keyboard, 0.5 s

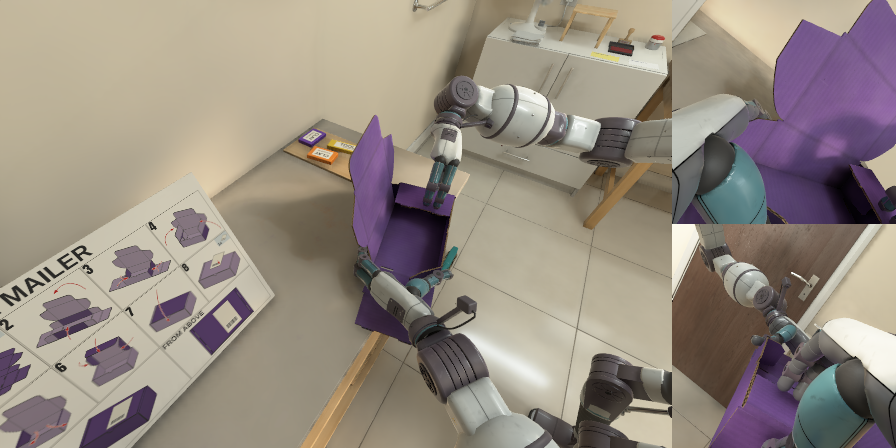R 257 535 589, -14 92 -37, -33 -40 -86, 56, tips 22 20 153, 30 96 155, 6 96 155. L 158 572 417, 34 30 89, 94 -6 -34, 119, tips 21 36 138, 30 -148 141, 5 -139 149. Base. Camera 1416, 2 74 68, 100 -2 0

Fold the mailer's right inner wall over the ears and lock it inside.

R> x2 thumb -1 1 1 L> thumb -1 4 -5 index 0 -3 -2 middle 0 -4 -2
